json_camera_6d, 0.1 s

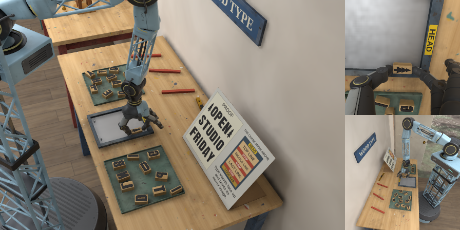R -166 64 1681, -3 68 73, 91 -27 30, 48, tips 0 -37 176, 30 110 167, 0 35 178, -30 110 167. Base. Camera 2139, 5 -71 -71
{"arm": {"position": [-0.166, 0.064, 1.681], "rotation": [-0.404, -0.677, 0.615, 0.914, -0.275, 0.299], "gripper": 0.048, "thumb": [0.000, -0.037, 0.176], "index": [0.030, 0.110, 0.167], "middle": [0.000, 0.035, 0.178], "ring": [-0.030, 0.110, 0.167]}, "base": [0.000, 0.000, 0.000]}

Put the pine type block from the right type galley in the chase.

{"arm": {"position": [-0.166, 0.063, 1.680], "rotation": [-0.405, -0.676, 0.615, 0.914, -0.275, 0.299], "gripper": 0.050, "thumb": [0.000, -0.038, 0.176], "index": [0.030, 0.110, 0.167], "middle": [0.000, 0.035, 0.178], "ring": [-0.030, 0.110, 0.167]}, "base": [0.000, 0.000, 0.000]}
